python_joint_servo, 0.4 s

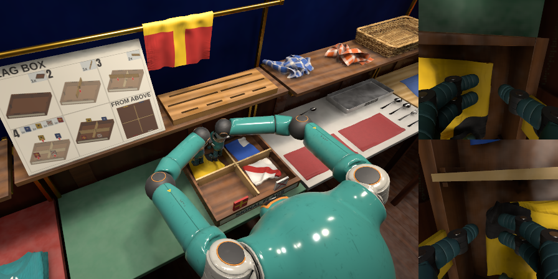R joints 92 34 -76 72 65 -69 -118, 636 -55 840, 36 2 -93, -93 1 -36, 22, tips 0 -20 145, 12 19 147, -12 19 146. L joints 92 31 -75 70 64 -70 -118, 638 39 841, 37 -2 -93, 93 0 37, 22, tips 0 20 145, 12 -19 146, -12 -19 146. Torso joints 452. Base. Camera -107 383 1795, 61 -35 -71, -48 -88 2
right.servo_j([1.602, 0.585, -1.331, 1.254, 1.141, -1.210, -2.052])
right.gripper.move(0.022)
right.move_thumb(0.000, -0.020, 0.145)
right.move_index(0.012, 0.019, 0.147)
right.move_middle(-0.012, 0.019, 0.146)
left.servo_j([1.605, 0.541, -1.316, 1.222, 1.112, -1.226, -2.052])
left.gripper.move(0.022)
left.move_thumb(0.000, 0.020, 0.145)
left.move_index(0.012, -0.019, 0.146)
left.move_middle(-0.012, -0.019, 0.146)
torso.move(0.452)
base.move(0.000, 0.000, 0.000)

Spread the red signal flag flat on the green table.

right.servo_j([1.621, 0.717, -1.374, 1.589, 0.996, -1.243, -1.802])
right.gripper.move(0.023)
right.move_thumb(0.000, -0.021, 0.146)
right.move_middle(-0.012, 0.019, 0.147)
left.servo_j([1.623, 0.671, -1.360, 1.566, 0.967, -1.265, -1.797])
left.move_thumb(0.000, 0.021, 0.145)
